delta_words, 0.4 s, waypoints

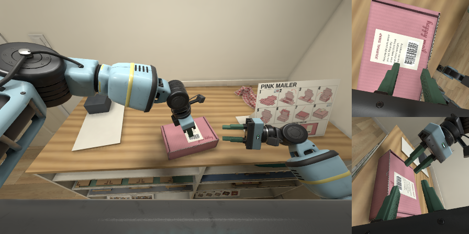R 199 405 303, -95 24 22, -13 -90 42, 40. L 56 431 338, 27 96 8, 27 1 -96, 40. Base. Head 0 46. Camera 569, 0 72 70, 100 0 0

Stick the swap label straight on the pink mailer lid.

R left 1 down 1 tipaway 0 open 1 L left 90 up 30 near 10 tipright 1 B500500500
